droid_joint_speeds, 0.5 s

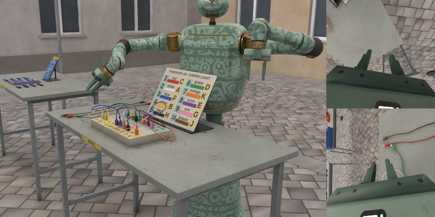R joints 83 67 -93 105 71 -109 6, 504 -497 1024, 35 -64 -68, -85 9 -52, 27. L joints 86 81 -62 126 137 -128 110, 372 378 1146, 16 5 -99, -35 94 -1, 50. Torso joints 382. Base. Camera 1866 924 1395, -80 -55 -24, -57 82 -1

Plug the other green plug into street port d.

[-0.24, -0.22, -0.37, -0.70, -0.58, 0.56, -1.05, 0.76, 0.00, 0.00, 0.00, 0.00, 0.00, 0.00, 0.00, 0.54, -0.001, 0.000, 0.000, 0.000]
